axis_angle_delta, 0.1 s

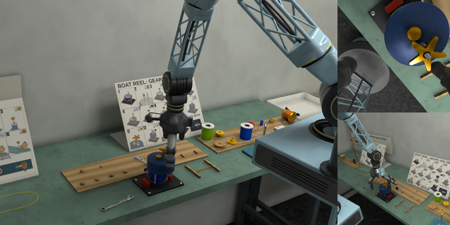R 567 167 138, 0 0 -100, 70 -71 0, 112, tips 0 -68 176, 30 124 157, 0 67 178, -30 124 157. Base. Camera -475 1153 926, 68 -62 -40, -65 -75 7

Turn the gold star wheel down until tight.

position: -2.0 1.1 0.0; rotation: -0.31 0.65 -0.69 0.2; gripper: 11.1; thumb: 0.0 0.0 0.0; index: 0.0 0.0 0.0; middle: 0.0 -0.1 0.0; ring: 0.0 0.0 0.0
base: 0.0 0.0 0.0
